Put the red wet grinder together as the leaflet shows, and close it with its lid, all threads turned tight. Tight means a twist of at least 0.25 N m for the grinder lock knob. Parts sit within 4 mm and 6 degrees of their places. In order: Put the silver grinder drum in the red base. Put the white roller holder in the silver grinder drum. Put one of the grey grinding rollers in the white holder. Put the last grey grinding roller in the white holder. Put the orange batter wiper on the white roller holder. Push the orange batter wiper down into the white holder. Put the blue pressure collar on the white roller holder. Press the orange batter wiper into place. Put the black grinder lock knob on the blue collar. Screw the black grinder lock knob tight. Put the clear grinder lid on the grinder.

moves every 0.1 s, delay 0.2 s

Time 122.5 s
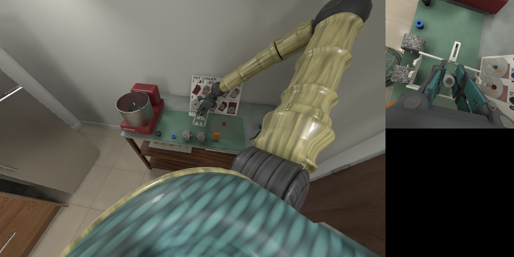C552 R509669416459590511525500597021e601529369 E461552

R475452500500513500500e462450486
R472454501500514500500e458453485
R469457501500514500500e454456484
R467461502500513501500e448459483
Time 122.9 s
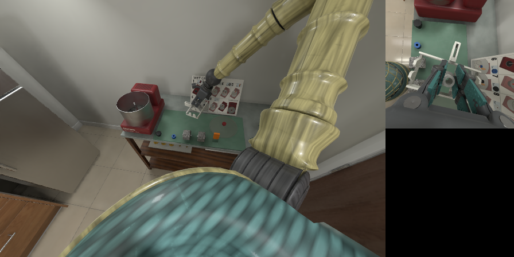C552 R501647417463591519545499589021e584502364 E461552

R464464503500513501500e445462481
R459466501500513501500e442466480
R456467499500513500500e439470478
R454470499500513500500
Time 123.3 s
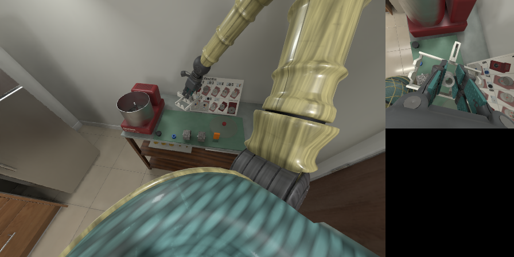C552 R486630419467591526562500578021e561484356 E461552

R453473500501513500500
R453477501501513500500
R451481501500513501500
R449483501500513501500e450496484
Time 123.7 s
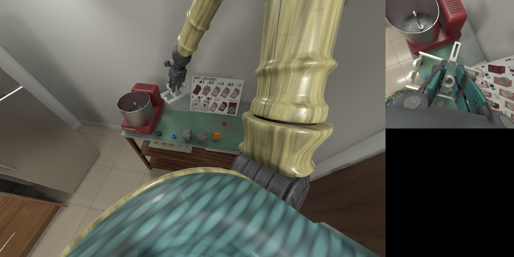C552 R466618419474591533577499564021e534472347 E461552

R449486501500513500500e451500486
R449490501500513500500e453503488
R448493501501513501500e456507492
R448497501501513501500e455511493
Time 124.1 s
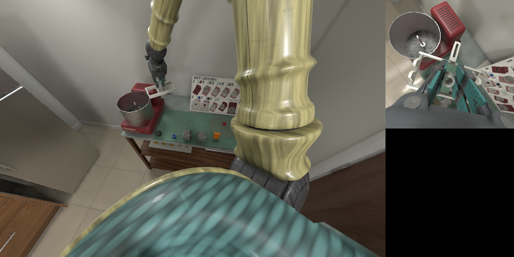C552 R444612420481591537589500546021e511469339 E461552

R448501501500513500500e456515497
R448505501500513500500e454518497
R449510501501513501500e455521499
R451517500501513501500e457526502
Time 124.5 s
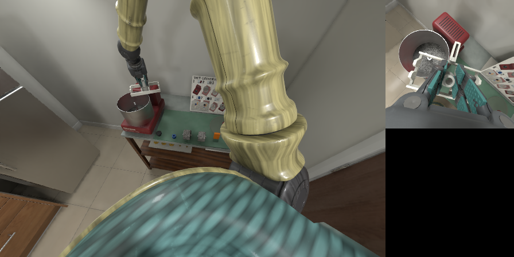C552 R421611421489591540596499527021e491474337 E461552

R455522500500513501500e455530502
R459528501500513501500e459534506
R464533501501513500500e462536507
R474533500501511500500e469532506
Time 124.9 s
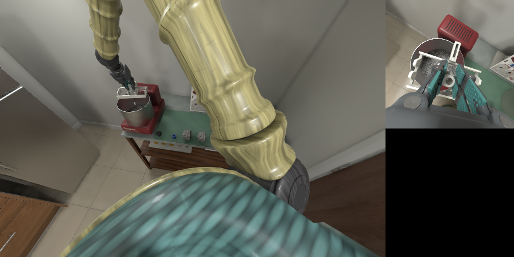C552 R398622422499591542600500504021e467490339 E461552

R484528500500509501500e481526509
R491519500500506501500e490518509
R496512500500503500500e493511504
R498507499500502500500e494506501
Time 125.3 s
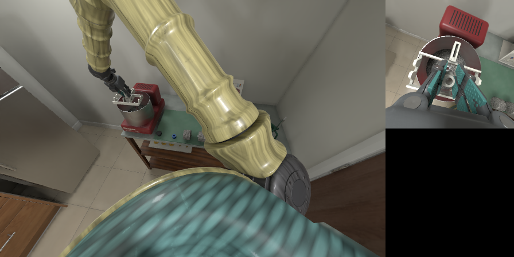C552 R389634422505591542599499490021e457502342 E461552

R498505499e496504500
Re498502500
hold
hold
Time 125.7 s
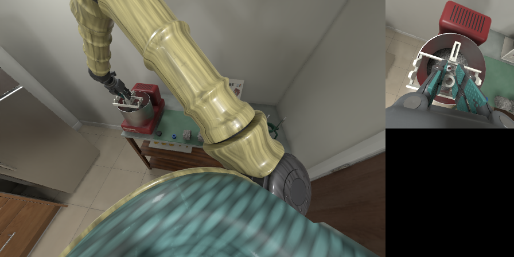C552 R388637422506591542599499488021e455504343 E461552

hold
R504500506501501500500
R507501513
R509501517
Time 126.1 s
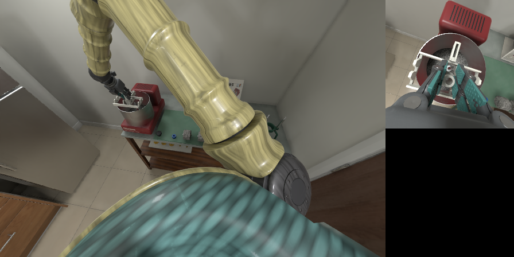C552 R388637422506591542599499488021e455504343 E461552

R509501516500501500500
R507502511
R504502506
R501503502
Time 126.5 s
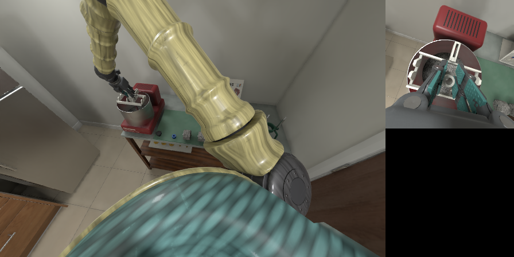C552 R392638429506591542599499486021e457506346 E461552

R500504500
R500505500
R500505500
R500505499
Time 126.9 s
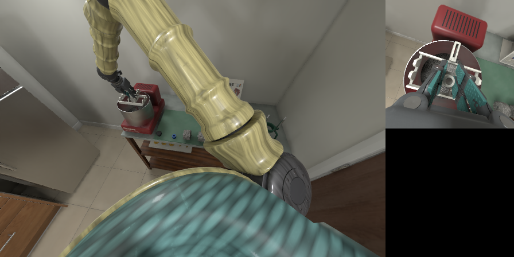C552 R393640431506590542599499486021e457507348 E461552

R500504499
hold
hold
hold
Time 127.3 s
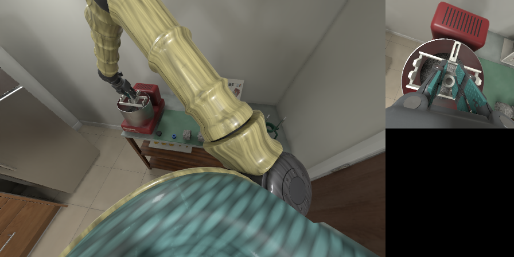C552 R393642431506590542599499486021e457509348 E461552

hold
R500501500
R500503500
R500505499
R500506499
hold
